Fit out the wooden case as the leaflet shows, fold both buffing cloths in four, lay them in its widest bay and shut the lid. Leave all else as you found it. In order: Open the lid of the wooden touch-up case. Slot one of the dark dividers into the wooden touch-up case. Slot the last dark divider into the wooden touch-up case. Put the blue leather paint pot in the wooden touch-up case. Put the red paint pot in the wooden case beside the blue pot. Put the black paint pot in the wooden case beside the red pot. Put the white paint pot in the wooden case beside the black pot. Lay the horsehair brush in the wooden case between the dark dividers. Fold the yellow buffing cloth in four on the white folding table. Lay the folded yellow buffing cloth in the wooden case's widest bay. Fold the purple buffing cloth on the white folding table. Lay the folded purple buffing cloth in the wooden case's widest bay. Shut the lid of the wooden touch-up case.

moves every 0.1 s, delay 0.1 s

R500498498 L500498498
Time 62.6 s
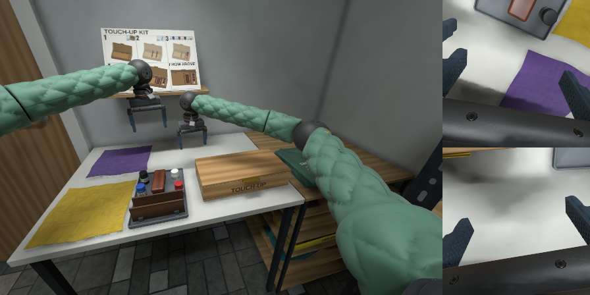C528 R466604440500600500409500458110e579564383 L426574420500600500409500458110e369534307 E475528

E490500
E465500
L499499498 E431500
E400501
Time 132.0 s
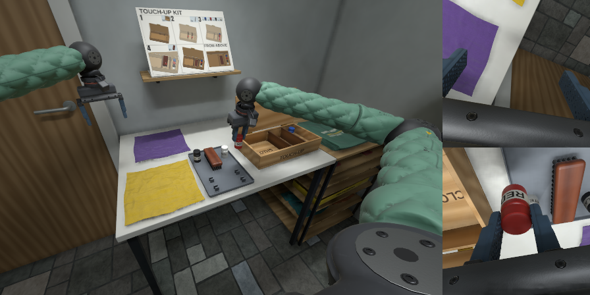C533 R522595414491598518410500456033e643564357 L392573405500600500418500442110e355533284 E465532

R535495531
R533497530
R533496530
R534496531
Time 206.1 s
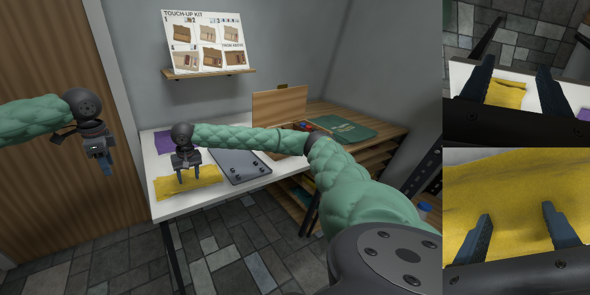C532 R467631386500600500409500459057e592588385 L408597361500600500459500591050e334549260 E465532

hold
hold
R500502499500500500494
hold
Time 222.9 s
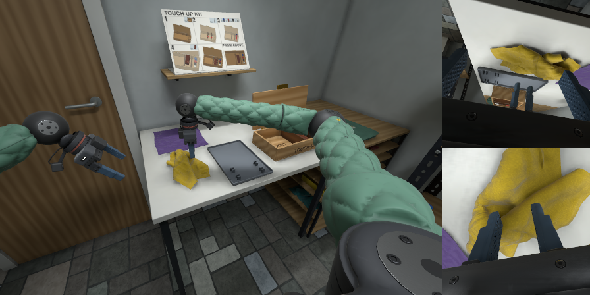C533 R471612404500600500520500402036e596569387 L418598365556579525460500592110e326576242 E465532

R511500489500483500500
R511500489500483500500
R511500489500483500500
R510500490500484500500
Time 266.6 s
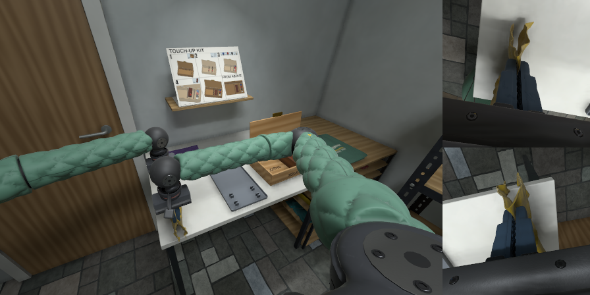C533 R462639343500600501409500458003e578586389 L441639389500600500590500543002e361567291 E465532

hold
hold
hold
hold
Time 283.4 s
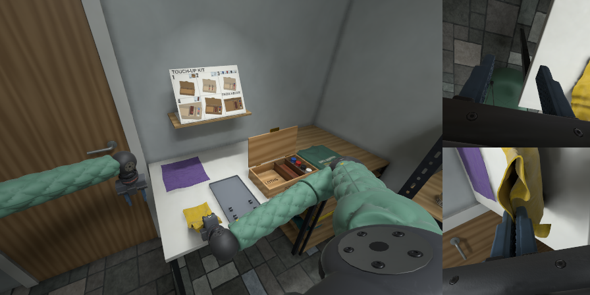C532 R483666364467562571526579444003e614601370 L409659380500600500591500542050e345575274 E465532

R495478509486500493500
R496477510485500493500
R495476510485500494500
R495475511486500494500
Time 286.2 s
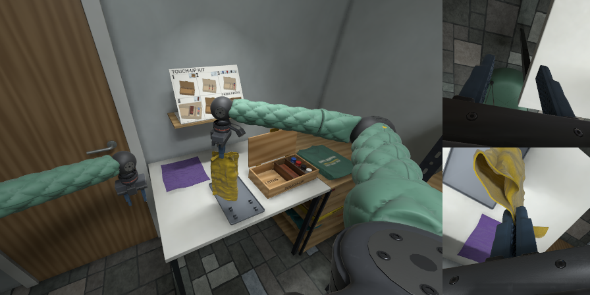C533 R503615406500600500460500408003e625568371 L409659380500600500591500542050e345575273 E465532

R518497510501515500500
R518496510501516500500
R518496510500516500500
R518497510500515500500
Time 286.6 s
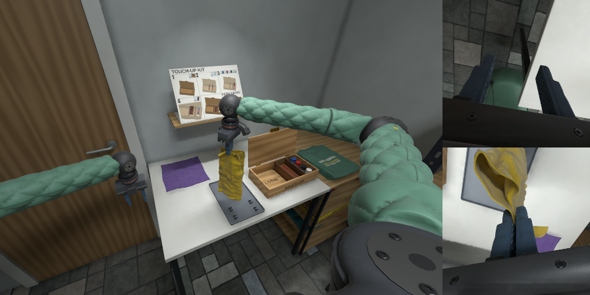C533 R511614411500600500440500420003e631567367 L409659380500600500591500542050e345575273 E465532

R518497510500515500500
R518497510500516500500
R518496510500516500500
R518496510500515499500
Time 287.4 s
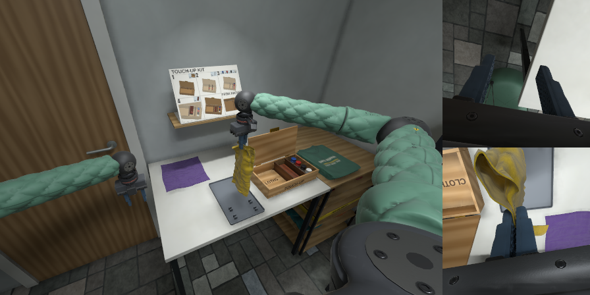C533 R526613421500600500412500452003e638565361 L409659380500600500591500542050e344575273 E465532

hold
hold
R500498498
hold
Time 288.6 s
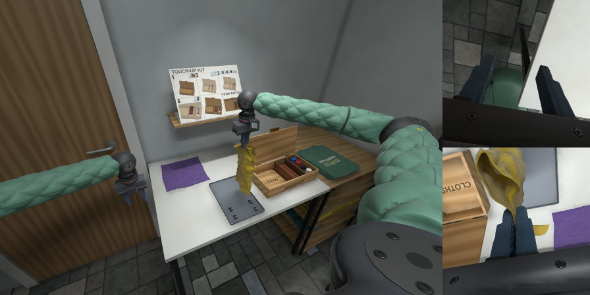C533 R527613421500600500410500456003e638565360 L409659380500600500591500542050e344575273 E465532

hold
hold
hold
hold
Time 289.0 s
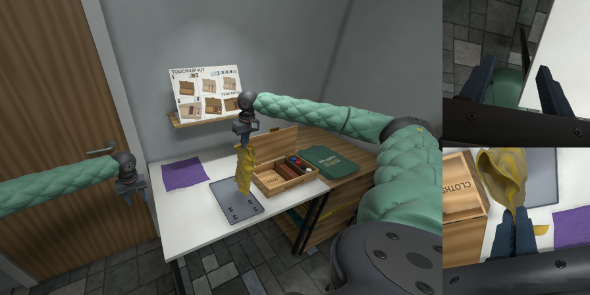C533 R527613421500600500410500456003e638565360 L409659380500600500591500542050e344575273 E465532

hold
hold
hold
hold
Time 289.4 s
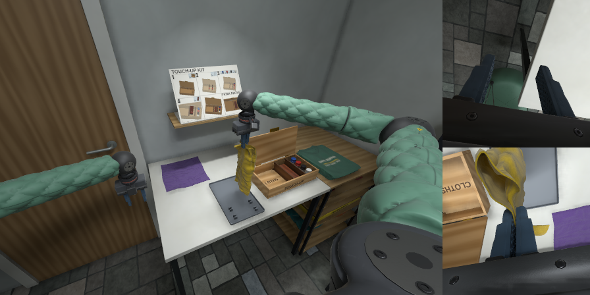C533 R527613421500600500410500456003e638565360 L409659380500600500591500542050e344575273 E465532

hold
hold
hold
R505497503
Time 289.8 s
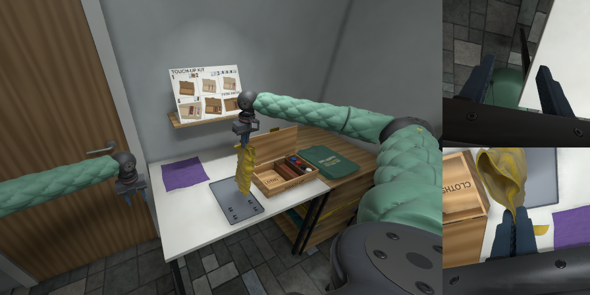C533 R527613421500600500410500456003e638565360 L409659380500600500591500542050e344575273 E465532

R512497508
R518497512
R522496515
R524496517
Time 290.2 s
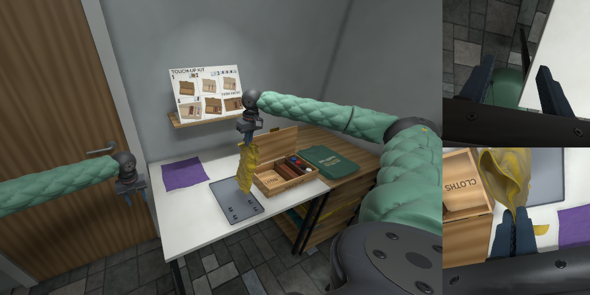C533 R533612426500600500410500456003e640564359 L409659380500600500591500542050e344575273 E465532

R525496517e502497499
R524496517
R524495517
R524496517
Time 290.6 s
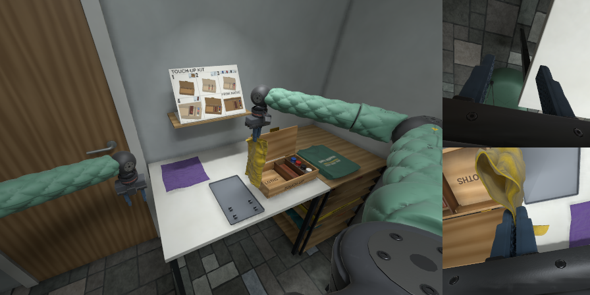C533 R545611435500600500410500456003e644562355 L409659380500600500591500542050e344575273 E465532

R525496517
R525498515
R525500514
R524505513
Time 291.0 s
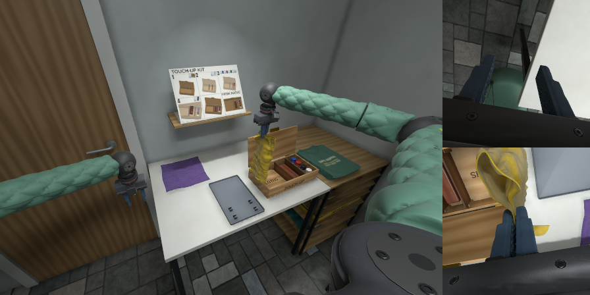C533 R556611443500600500410500456003e646561353 L408659380500600500591500542050e344575273 E465532

R522511510
R514516505
R506518501
R501515499
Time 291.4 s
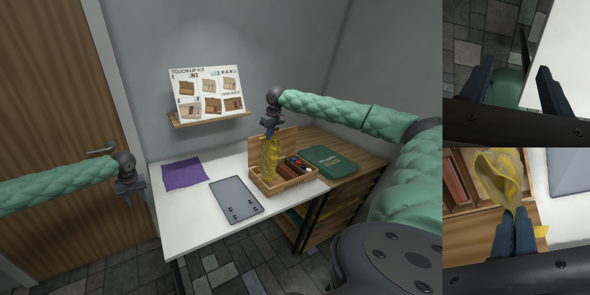C533 R562618446500600500410500456003e647562351 L408659380500600500591500542050e344575273 E465532

R500511499
R500509499
R500509498
R501513498
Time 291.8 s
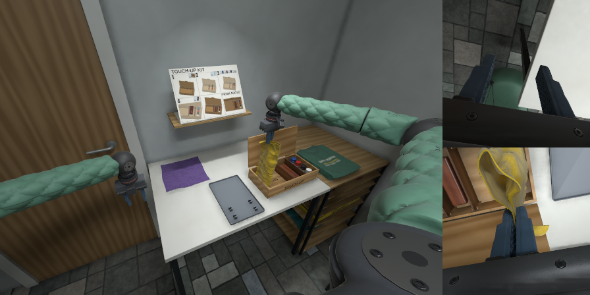C533 R562624446500600500410500456003e648562351 L408659380500600500591500542050e344575273 E465532

R502517499
R504518501
R507517502
R509515503
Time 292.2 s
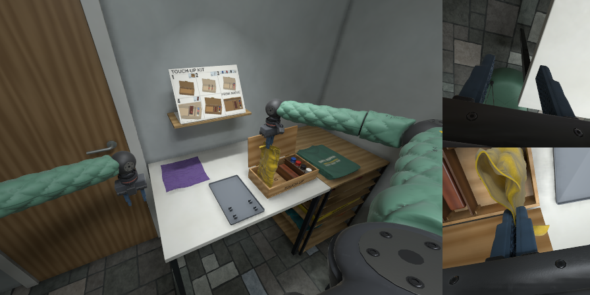C533 R564632447500600500410500456003e648563351 L408659380500600500591500542050e344575273 E465532

R511514504
R512513504
R512513504
R512513504
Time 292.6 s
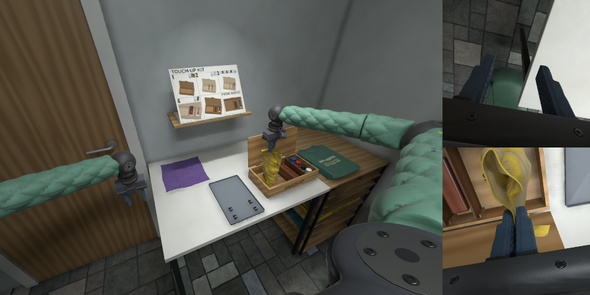C533 R568638449500600500410500456003e648564351 L408659380500600500591500542050e344575273 E465532

R513514505
R513513505
R512513504
R512513505
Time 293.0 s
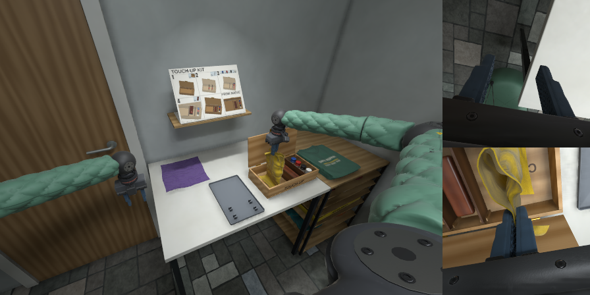C533 R575646452500600500410500456003e648564351 L408659380500600500591500542050e344575273 E465532

R512512504
R512512504
R512512505
R513513505
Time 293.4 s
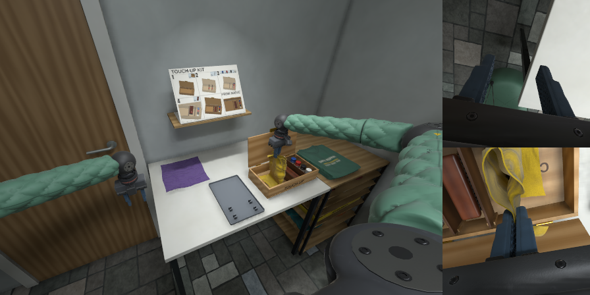C533 R579651454500600500410500456003e648565351 L408659380500600500591500542050e344575273 E465532

R513514505
R513513504
R513513504
R511511504e491506509
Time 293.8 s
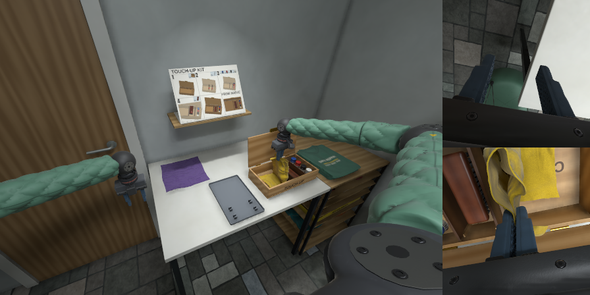C533 R586659458500600500410500456003e647567351 L408659380500600500591500542050e344575273 E465532

R509509503e491505509
R507505502
R505503501
R503501500
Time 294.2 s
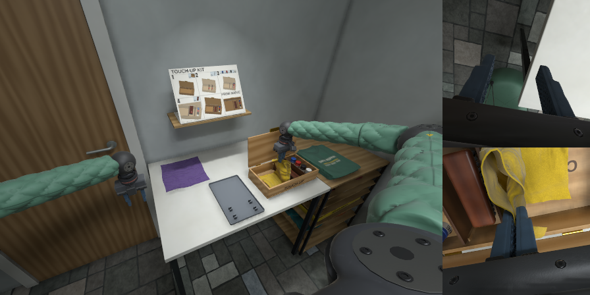C533 R589663459500600500410500456003e646567352 L408659380500600500591500542050e344575273 E465532

hold
hold
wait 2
R498502497
R496506496501500499500
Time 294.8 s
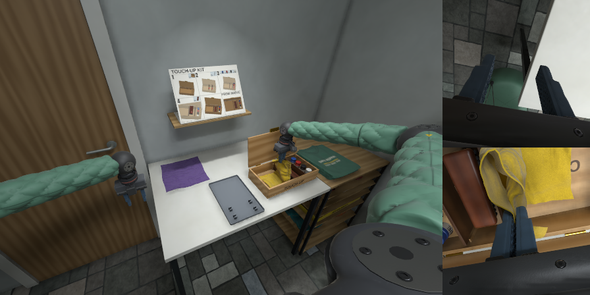C533 R589663459500600500410500456003e646567352 L408659380500600500591500542050e344575273 E465532

R494510495501500498500
R492513495501500498500
R491514494502500498500
R491514493502500497500
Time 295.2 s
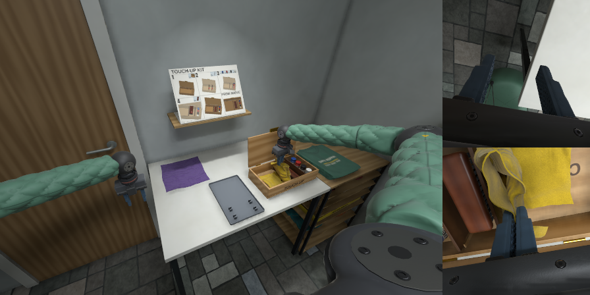C533 R586669458503600501410503456003e645569353 L408659380500600500591500542050e344575273 E465532

R490513492502500496500
R489511492502500496500
R489511492502500496500
R488511492502500497500
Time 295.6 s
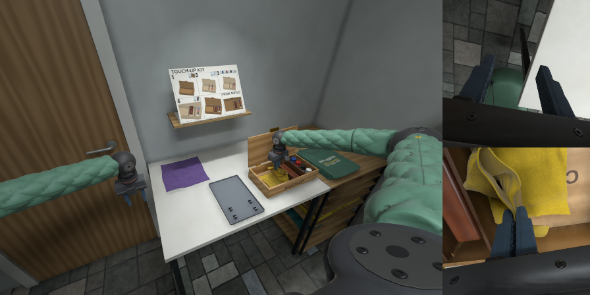C533 R582675455508600504411509456003e643571355 L408659380500600500591500542050e344575273 E465532

R488511492502500497500
R489511492502500496500
R490512492502500496500
R490512492502500496500
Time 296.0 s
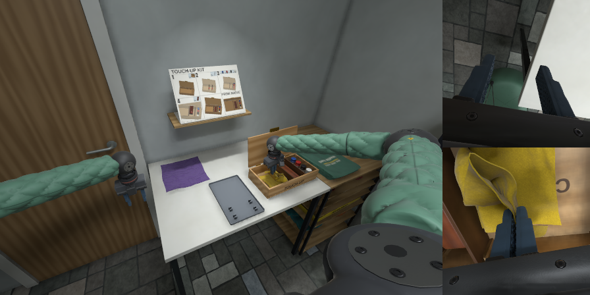C533 R577681452514599507411515456003e641573357 L408659380500600500591500542050e344575273 E465532

R490512493502501496500
R490512493502501496500
R491511493502500496500
R492509494502500496500
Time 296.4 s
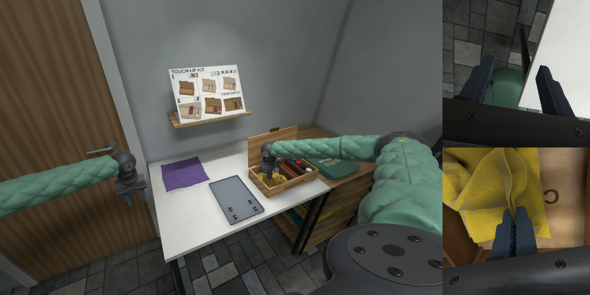C533 R573687449519598509412522457003e638576359 L408659380500600500591500542050e344575273 E465532

R494506495
R496504496501500498500
R498501497
hold
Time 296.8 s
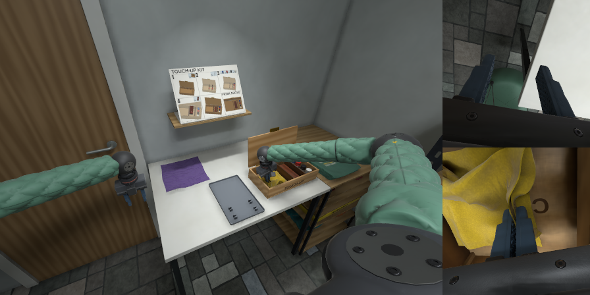C533 R571691448523597511413526458003e637578360 L409659380500600500591500542050e344575273 E465532

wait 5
R501497499
hold
R500498499
hold
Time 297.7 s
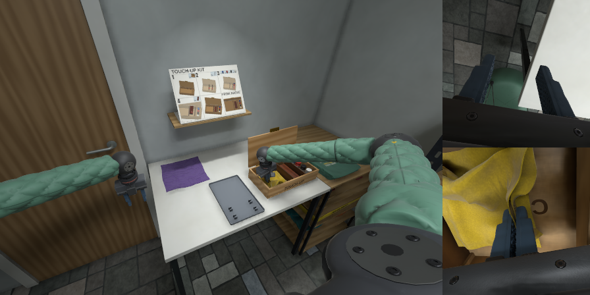C533 R571691448523597511413526458003e637578360 L408659380500600500591500542050e344575273 E465532

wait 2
R500498499500500500519
R499498498
R495496497
R491493495
R490489494500499501500e493500506
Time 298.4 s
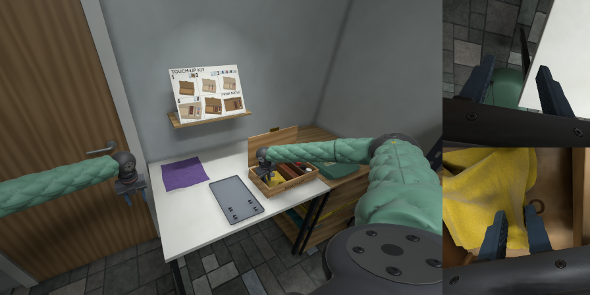C533 R569690447523597511413526458022e636578360 L408659380500600500591500542050e344575273 E465532

R492487495
R495490496500500501500
hold
hold
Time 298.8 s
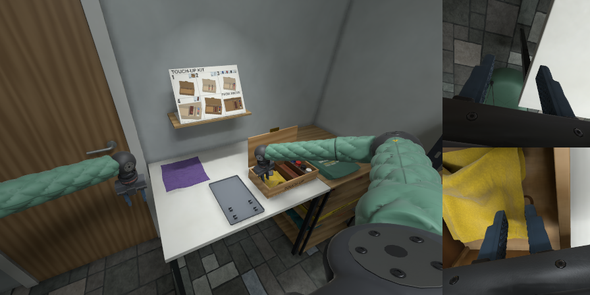C533 R567687446522597511413524457022e637576360 L409659380500600500591500542050e344575273 E465532

R500498499
R500496499
R499487498499500502500
R497476497498500504500
R493466495497500506500
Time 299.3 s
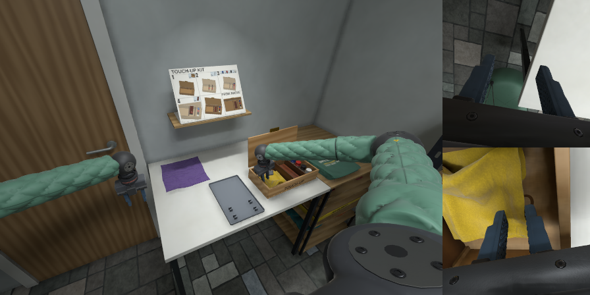C533 R567684446520598510412522457022e639575359 L409659379500600500591500542050e344575273 E465532

R485461492497500507506
R474469488497501506500
R463481483498501505511
R457490481498501503500
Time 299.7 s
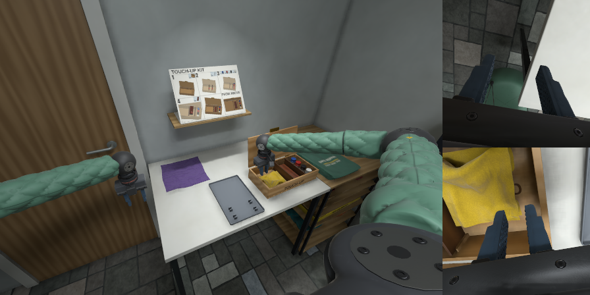C533 R558671443511599506411512457022e640572358 L408659380500600500591500542050e344575273 E465532

R456494480498501503516
R457496480498501503500e480509516
R458495480499500503521
R458494481499500503500
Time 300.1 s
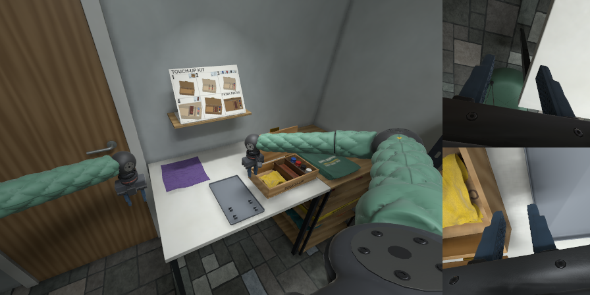C533 R540669434507600503410507458043e635575363 L409659380500600500591500542050e344575273 E465532

R457495480499501503505
R456496481499501503500
R456497483498501503503
R454498488498501503500e468513520
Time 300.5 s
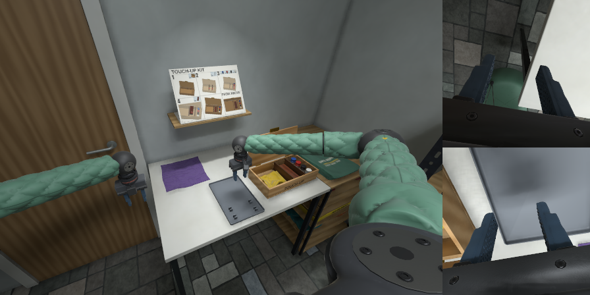C533 R521667427502600502409503459051e627579368 L409659380500600500591500542050e344575273 E465532

R454501495
R456503503
R458506509
R458506512
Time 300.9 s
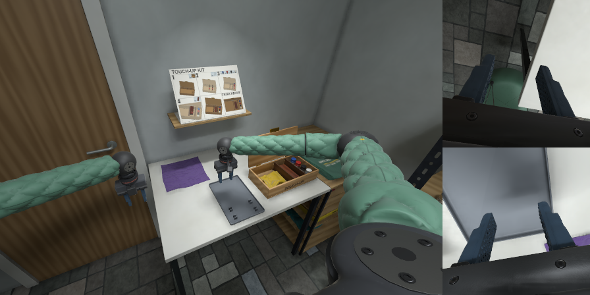C533 R502669426500600500409500459051e613585376 L409659380500600500591500542050e345575273 E465532

R456506513
R457506513501501501500e452515518
R456507512e451513517
R458506512
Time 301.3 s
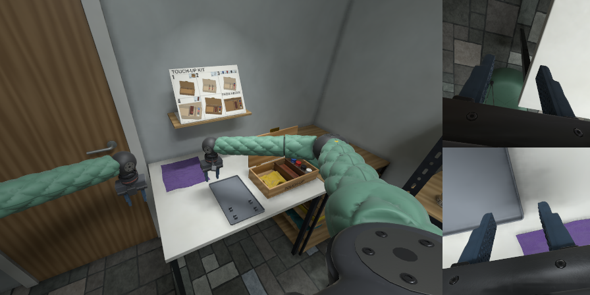C533 R483673432500600500408500460051e595590382 L409659379500600500591500542050e345575273 E465532

R458506512
R457507513
R457508513
R459510514
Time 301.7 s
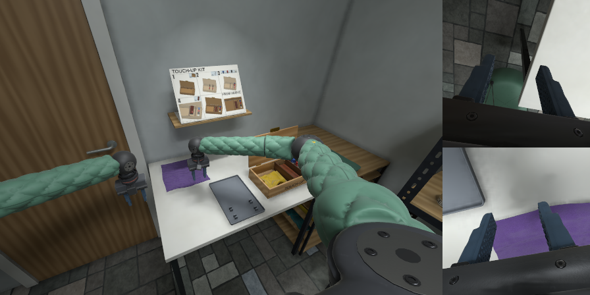C533 R468676437500600500408500460051e581594386 L409659379500600500591500542050e345575273 E465532

R465514516500501500500e446512505
R475519516
R484521516501500500500
R492519513
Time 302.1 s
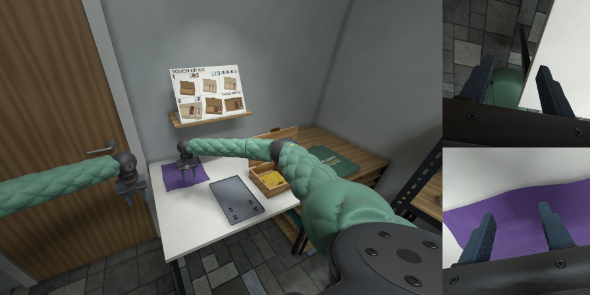C533 R452685445500600499408500461051e561600388 L410659379500600500591500542050e346575273 E465532

R495512509
R498505504
R500500500
hold
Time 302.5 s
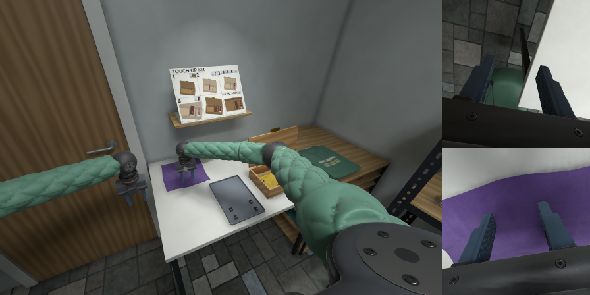C533 R450690449500600500408500461051e558601387 L410659379500600500591500542050e346575273 E465532

hold
R500499498
R501504496
R502509495
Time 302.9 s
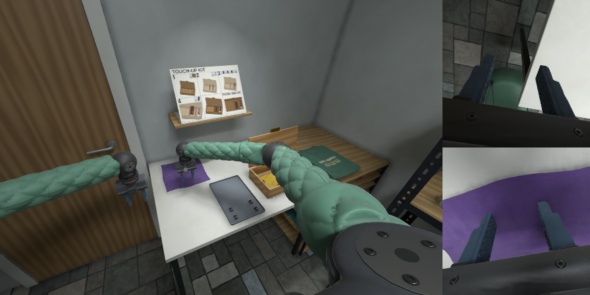C533 R450691449500600500408500461051e558602387 L410659379500600500591500542050e346575273 E465532

R502510496
R501508497500501500500
R500507498
R500505499
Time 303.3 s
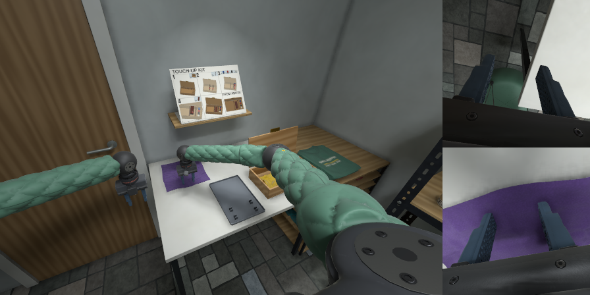C533 R451695448500600500408500461051e557604386 L410659379500600500591500542050e345575273 E465532

R500503499
R500502498
R500502498
R500502498500500500493
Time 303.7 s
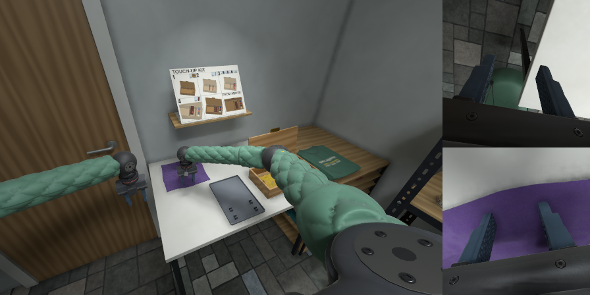C533 R451696448500600500408500461051e557605386 L410659380500600500591500542050e345575273 E465532

R500501498
hold
hold
R500501498500500500495
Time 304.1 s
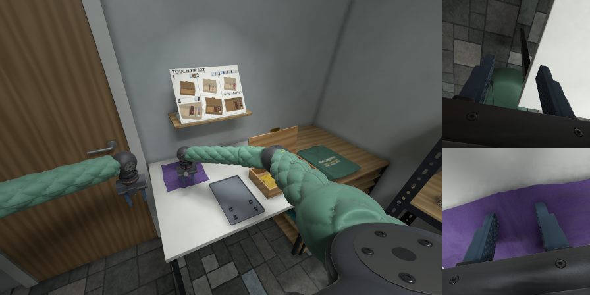C533 R451696448500600500408500462045e557605386 L410659380500600500591500542050e346575273 E465532

hold
R500501498500499500494
hold
R500501498500500500494
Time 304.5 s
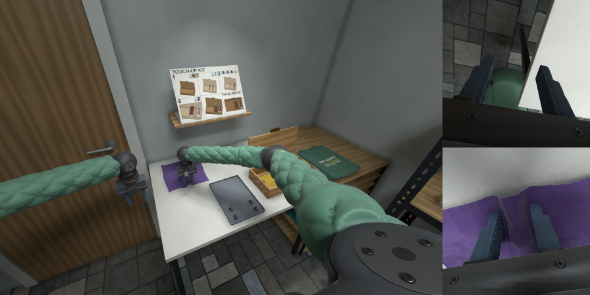C533 R451696448500600500408500461034e557605386 L410659380500600500591500542050e346575273 E465532

hold
R500501498500500500494
hold
R500501498500500500494
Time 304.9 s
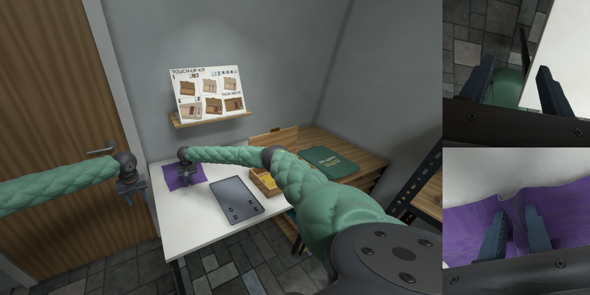C533 R451696448500600500408500461023e557605386 L410659380500600500591500542050e346575273 E465532

hold
R499501497500500500495
hold
R500501498500500500494
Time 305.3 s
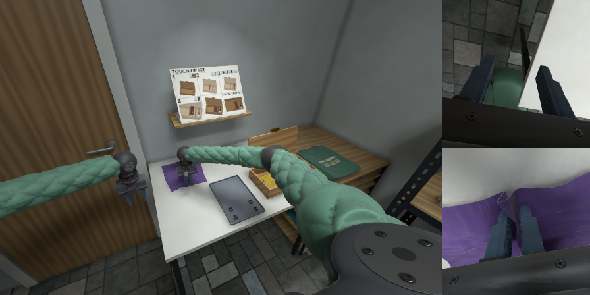C533 R451696448500600500408500462012e557605386 L410659380500600500591500542050e346575273 E465532

R500501498500500500494
hold
hold
hold
hold
hold
R500500498
hold
R500501498
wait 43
R499500497
R496495495
